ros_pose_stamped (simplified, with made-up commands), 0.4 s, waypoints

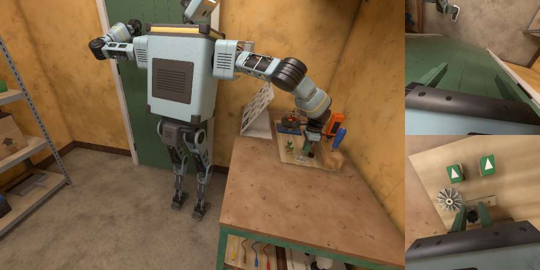R 17 -697 38, 1 1 -100, 98 21 1, 26. L 191 515 368, 1 0 -100, -26 96 0, 110. Base. Camera -931 -560 602, 77 37 -52, 45 -90 1
right_pose: {position: {x: 0.0169, y: -0.6971, z: 0.0380}, orientation: {x: 0.630, y: 0.776, z: 0.004, w: 0.000}}
right_gripper: {position: 0.0258}
left_pose: {position: {x: 0.1915, y: 0.5151, z: 0.3681}, orientation: {x: -0.133, y: 0.991, z: 0.000, w: 0.006}}
left_gripper: {position: 0.1100}
base: {forward: 0.0000, left: 0.0000, turn_left: 0.000}

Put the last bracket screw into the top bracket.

right_pose: {position: {x: 0.0170, y: -0.6971, z: 0.0345}, orientation: {x: 0.631, y: 0.776, z: 0.003, w: 0.001}}
left_pose: {position: {x: 0.1914, y: 0.5153, z: 0.3681}, orientation: {x: -0.133, y: 0.991, z: 0.000, w: 0.006}}
base: {forward: -0.0001, left: 0.0000, turn_left: 0.000}
